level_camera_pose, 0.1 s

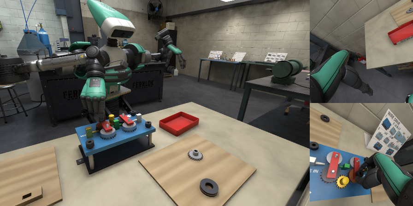R -182 245 481, -1 100 0, 21 1 -98, 8, tips 17 30 124, 16 63 126, 6 44 63, -10 41 57, -22 42 51. L 133 131 1016, 0 100 0, -83 1 55, 96, tips 15 12 123, 21 -106 124, 4 -106 125, -13 -107 122, -28 -104 102. Base. Camera 383, 1 36 93, 100 -3 0
R455561370499600500521501402008t500500500i500500500m500500500r500500500l500500500 L533533504500600500417501555096t500500500i500500500m500500500r500500500l500500500 B500500500

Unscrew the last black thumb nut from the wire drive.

R455561370500600500565500424000t502520493i503479492r500502499l501499500
